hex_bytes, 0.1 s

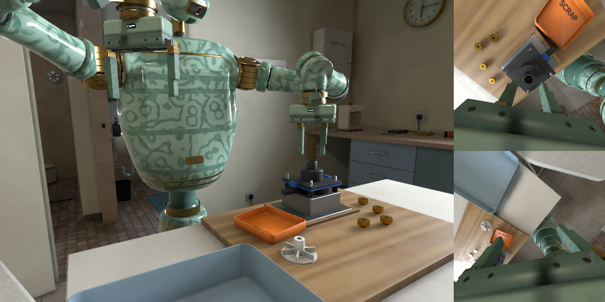R -154 -28 519, 0 100 0, -97 0 23, 110. L 224 125 729, 0 100 -1, -89 0 45, 44. Base. Camera 309, 0 17 99, 100 2 0

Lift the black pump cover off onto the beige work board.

80080080080080080000080280A8027FF8029D59A5800800800
